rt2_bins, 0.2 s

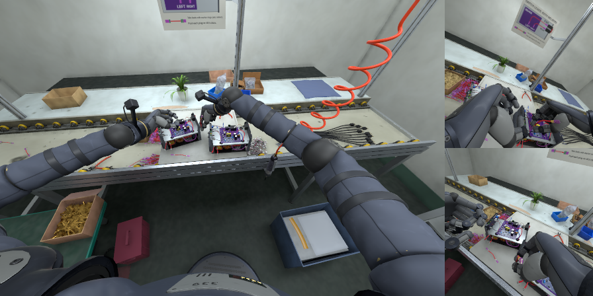R 622 147 312, -21 37 -90, 91 42 -4, 0, tips 14 39 124, 17 55 125, 7 45 63, -10 43 56, -22 42 51. L 586 228 370, 43 -79 -44, -88 -48 0, 8, tips 18 -30 107, 18 -63 108, 6 -44 74, -9 -40 66, -21 -39 60. Base. Head 6 49. Camera 129 8 744, 66 7 -75, 10 -100 0

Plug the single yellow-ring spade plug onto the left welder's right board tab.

0 128 128 128 128 128 128 255 128 128 128 128 128 128 128 128 128 128 128 128 128 128 128 128 128 128 128 128 128 231 128 128 128 128 128 128 128 128 128 128 128 128 128 128 128 139 128 132 128 128
